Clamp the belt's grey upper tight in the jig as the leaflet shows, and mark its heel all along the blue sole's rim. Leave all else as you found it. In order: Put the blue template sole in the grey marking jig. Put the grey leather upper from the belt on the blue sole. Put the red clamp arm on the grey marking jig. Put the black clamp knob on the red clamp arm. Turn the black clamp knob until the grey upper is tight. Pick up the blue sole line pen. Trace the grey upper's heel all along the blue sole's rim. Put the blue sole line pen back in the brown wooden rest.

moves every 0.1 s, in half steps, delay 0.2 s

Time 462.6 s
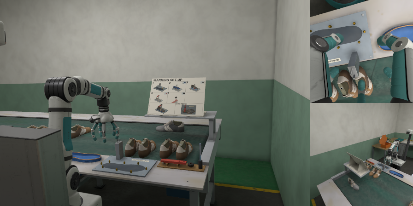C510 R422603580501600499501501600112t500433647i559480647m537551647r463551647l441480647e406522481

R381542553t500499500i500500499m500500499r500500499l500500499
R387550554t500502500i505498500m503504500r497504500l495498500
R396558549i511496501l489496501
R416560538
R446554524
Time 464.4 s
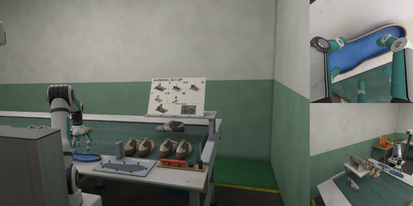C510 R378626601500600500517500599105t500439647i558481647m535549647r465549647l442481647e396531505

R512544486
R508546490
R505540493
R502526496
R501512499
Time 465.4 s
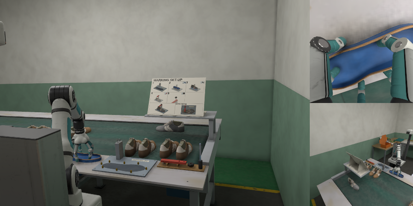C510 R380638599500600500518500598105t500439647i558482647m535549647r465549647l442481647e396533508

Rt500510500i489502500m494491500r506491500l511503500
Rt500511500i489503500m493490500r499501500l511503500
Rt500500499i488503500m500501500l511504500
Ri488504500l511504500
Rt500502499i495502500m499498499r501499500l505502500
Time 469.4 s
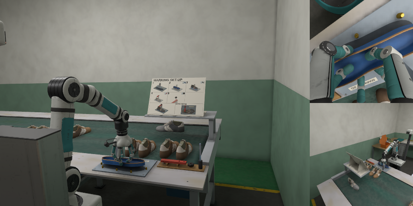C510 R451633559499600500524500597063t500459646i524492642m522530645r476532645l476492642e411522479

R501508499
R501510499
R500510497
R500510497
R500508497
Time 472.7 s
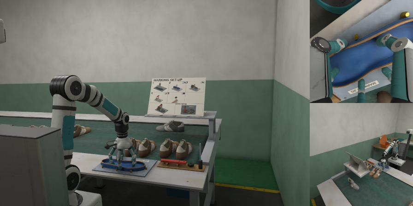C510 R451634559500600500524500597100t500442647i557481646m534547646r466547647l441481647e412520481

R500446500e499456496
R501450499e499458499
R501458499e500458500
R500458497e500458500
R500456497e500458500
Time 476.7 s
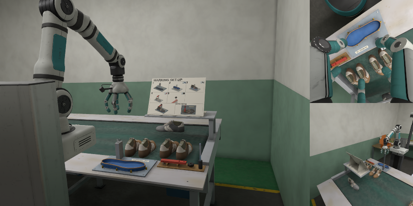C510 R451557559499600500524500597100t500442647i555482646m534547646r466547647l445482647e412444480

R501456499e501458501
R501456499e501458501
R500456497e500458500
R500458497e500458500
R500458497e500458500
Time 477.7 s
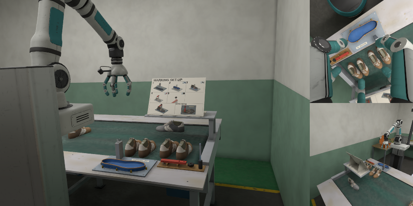C510 R451536559499600500524500597100t500442647i555482646m534547646r466547647l445482647e412424480

hold
R500496497
hold
hold
hold
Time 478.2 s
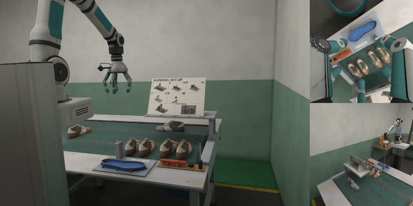C510 R451533559499600500524500597100t500442647i555482646m534547646r466547647l445482647e412418481

Rl499500500
Rt500495501i510497501m503504501r497504501l491497500
Rt500484502i528491499m510513502r490513502l473491499
Rt500476501i543486493m515520501r487518501l459487494
Rt500474499i545485484m514519500r486519500l460487489
Rt500481498i527491488m511515498r489515498l471490486
Rt500491498i513496491l483494489
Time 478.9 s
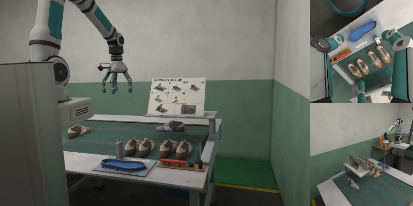C510 R451533559499600500524500597127t500428649i580474647m542558649r458557649l422475647e412418481

Ri508498493l488496490
Ri505499496
Ri506498494
Ri506498494l498499498 B501497500
Ri503499497l498499498 B502491500
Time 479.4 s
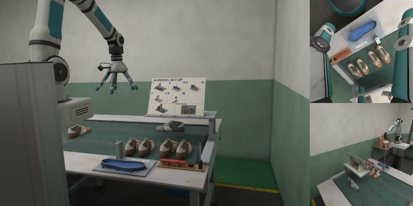C510 R451533559499600500524500597158t500410646i609465633m553572647r448572647l391464632e412418481

B504484500
Rl496499496 B506478500
B508472500
B509467501
Rl498499498 B510461501
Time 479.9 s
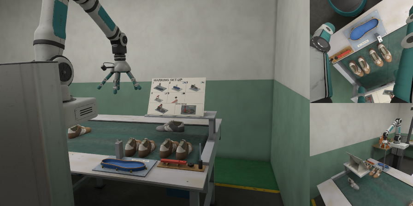C510 R458533559500600500524500597158t500410646i613463629m553572647r448572647l391464633e422418480

B511456501
B513451500
Rl496499496 B514447500
B515443501
B516439501
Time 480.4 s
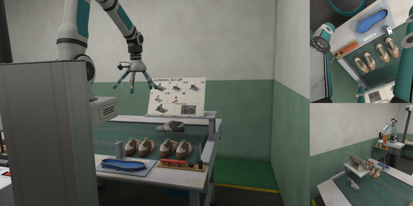C510 R479533557500600500524500597158t500410646i613463629m553572647r448572647l391464633e440418478

B517435501
B517433501
B518431501
B519429501
B519428501
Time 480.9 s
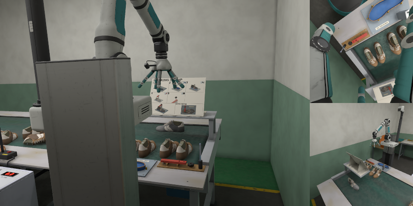C510 R512533554499600500524500597158t500410646i613463629m553572647r448572647l391465633e474418475

B519427501
B519427500
B519428500
B518429501
B518430501
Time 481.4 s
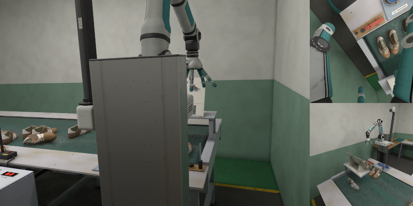C510 R556533550499600500523500597158t500410646i613463629m553572647r448572647l391465633e521418471

B518432501
B517435501
B516438501
B515442501
B514446501
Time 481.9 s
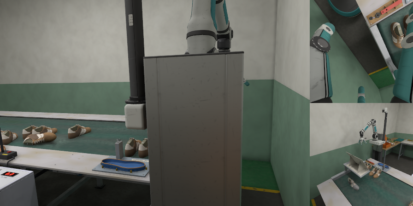C510 R593533547499600500523500597158t500410646i613463629m553572647r448572647l391465633e558418468

B513450500
B512455500
B511460500
B509465501
B507471501
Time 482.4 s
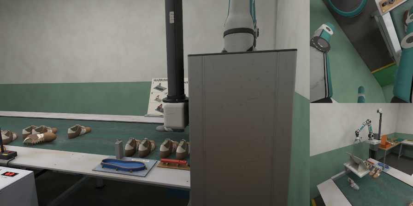C510 R620533545499600500523500597158t500410646i613463629m553572647r448572647l391465633e584418466

B506477500
B505483500
B503489500
hold
hold
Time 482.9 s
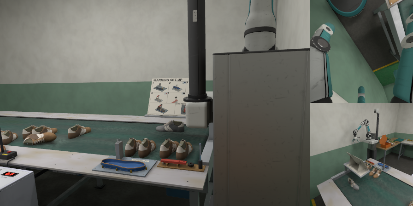C510 R634533544499600500523500597158t500410646i613463629m553572647r448572647l391465633e596418465

hold
hold
hold
hold
B502500500
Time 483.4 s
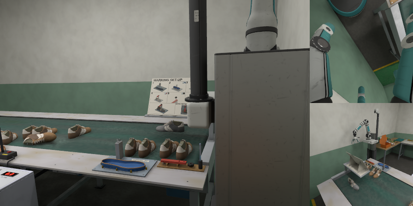C510 R633533544500600500523500597158t500410646i613463629m553572647r448572647l391465633e596418465

B508498500
B517496500
B526494500
B534493500
B541491499
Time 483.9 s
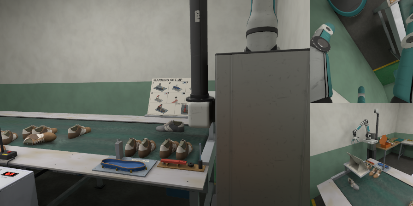C510 R636532547500600501523499597158t500410646i613463629m553572647r448572647l391465633e600418471

B546490499
B548490500
B548490500
B547490499
B544491499
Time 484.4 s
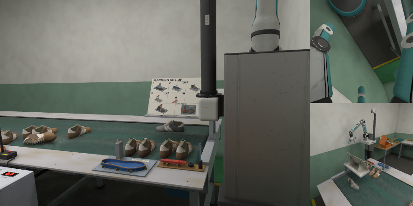C510 R647533566499600500523500597158t500410646i613463629m553572647r448572647l391465633e610418487

B538492500
B531493500
B523495500
B513497500
B505499500
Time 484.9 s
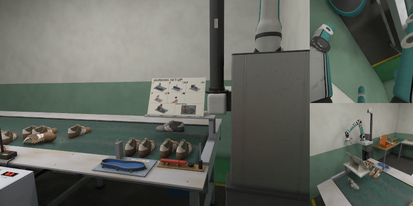C510 R659533585499600500523500597158t500410646i613463629m553572647r448572647l391465633e621418506

B505500500
B511500500
B519500500
B526500500
B533500500
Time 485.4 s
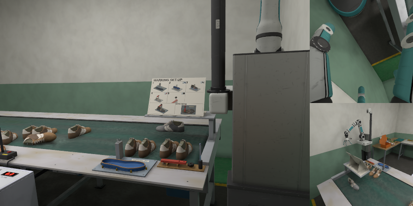C510 R661532589500600501523499597158t500410646i613463629m553572647r448572647l391465633e624418511

B538500499
B542500499
B546500500
B549500500
B551500500
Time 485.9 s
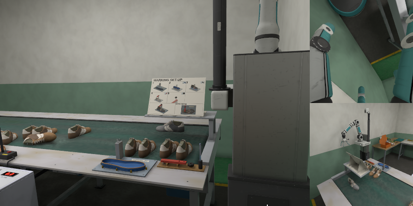C510 R667533606499600500523500597158t500410646i613463629m553572647r448572647l391465633e630418528

B553500500
B553500500
B551500500
B549500500
B547500499
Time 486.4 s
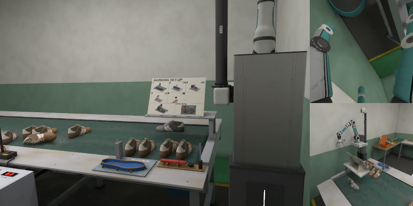C510 R677533632499600500523500597158t500410646i613463629m553572647r448572647l391465633e639418553

B543500499
B538500500
B532500500
B526500500
B519500500
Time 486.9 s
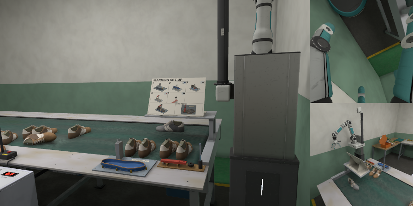C510 R685533657499600500523500597158t500410646i613463629m553572647r448572647l391465633e648418578

B513500500
hold
hold
hold
hold
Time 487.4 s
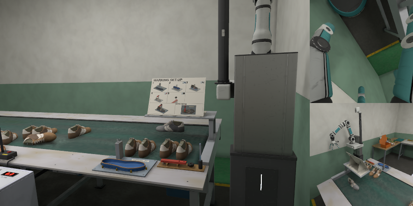C510 R688533663499600500523500597158t500410646i613463629m553572647r448572647l391465633e650418584

hold
hold
B502500500
B506500500
B511500500
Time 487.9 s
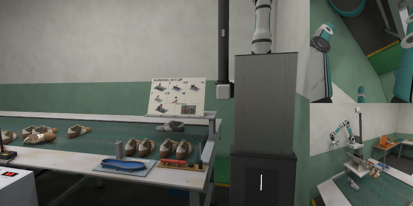C510 R688533663499600500523500597158t500410646i613463629m553572647r448572647l391465633e650418585

B516500500
B520500500
B525500500
B529500501
B533500501
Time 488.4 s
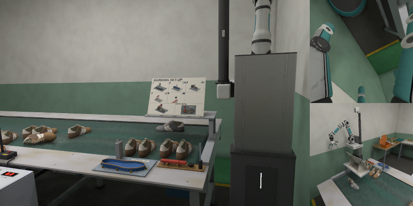C510 R690533669499600500523500597158t500410646i613463629m553572647r448572647l391465633e652418590

B537500500
B541501500
B544501501
B546500501
B549500500
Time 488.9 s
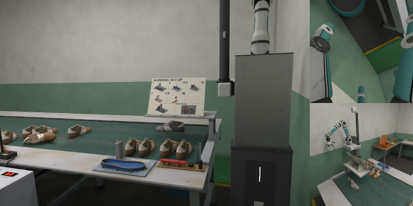C510 R696533688499600500523500597158t500410646i613463629m553572647r448572647l391465633e659418612

B551500500
B553500501
B554500501
B555501500
B556501500
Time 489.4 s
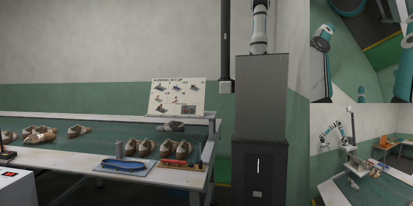C510 R705533714499600500523500597158t500410646i613463629m553572647r448572647l391465633e668418638

R500498497 B557500501
B556500501
B555500500
B554500500
B553500501
